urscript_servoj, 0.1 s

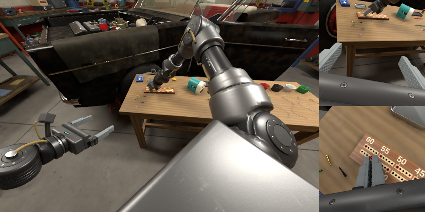R joints -66 146 10 88 1 -8 142, 683 -430 36, 61 6 -79, 8 -100 -1, 4. L joints 61 28 -51 137 -63 -31 -73, 443 -17 209, 37 -83 -41, -91 -42 4, 110. Torso joints 587. Camera 112 -51 562, 53 -43 -73, -64 -77 0
servoj([-1.1579, 2.5554, 0.1750, 1.5331, 0.0141, -0.1334, 2.4720]) # right
rq_move(247) # right
servoj([1.0578, 0.4877, -0.8817, 2.3915, -1.1008, -0.5450, -1.2790]) # left
rq_move(0) # left
set_torso([0.587])

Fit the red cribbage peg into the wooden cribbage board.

servoj([-1.1595, 2.5543, 0.1751, 1.5337, 0.0147, -0.1347, 2.4708]) # right
rq_move(254) # right
